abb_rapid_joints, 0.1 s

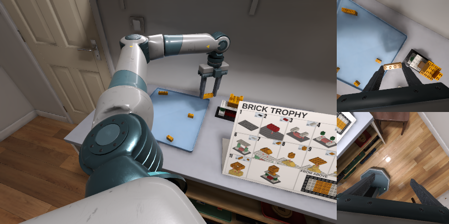R joints 109 59 -89 130 -71 97 -108, 441 -279 246, 0 0 -100, 0 -100 0, 128. L joints 105 78 -104 94 -87 91 -81, 521 599 144, 0 0 -100, 99 -10 0, 62. Torso joints 657. Base. Head 68 41. Camera 86 79 591, 28 70 -66, 93 -38 0
T_ROB_R: MoveAbsJ [108.8,58.6,-88.5,129.7,-71.2,97.0,-107.5], vmax, fine, tool0;
T_ROB_R: g_MoveTo 128.0;
T_ROB_L: MoveAbsJ [105.3,78.5,-103.7,93.6,-86.8,91.1,-81.2], vmax, fine, tool0;
T_ROB_L: g_MoveTo 62.4;
Set_torso [657.4];
Set_base [0.0,0.0,0.0];
Set_head [67.7,41.1];

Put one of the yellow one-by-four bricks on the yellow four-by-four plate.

T_ROB_R: MoveAbsJ [108.8,58.6,-88.5,129.7,-71.2,97.1,-107.6], vmax, fine, tool0;
T_ROB_L: MoveAbsJ [105.6,71.7,-103.0,89.3,-85.3,91.8,-90.6], vmax, fine, tool0;
T_ROB_L: g_MoveTo 52.4;
Set_base [-0.1,0.0,0.0];
